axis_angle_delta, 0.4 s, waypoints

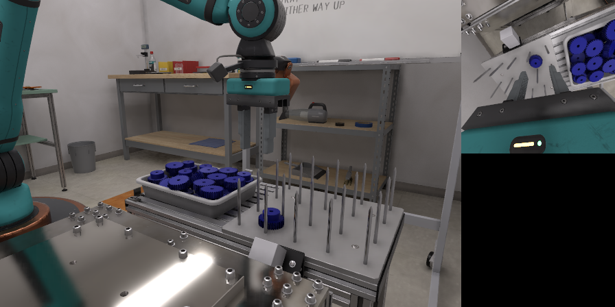R 845 -56 170, 0 0 -100, -89 45 0, 44. Camera 960 -615 300, -27 93 -25, 96 28 -1

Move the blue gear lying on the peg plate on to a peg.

position: 2.6 1.7 -4.5; rotation: -0.02 -0.03 1.00 7.5
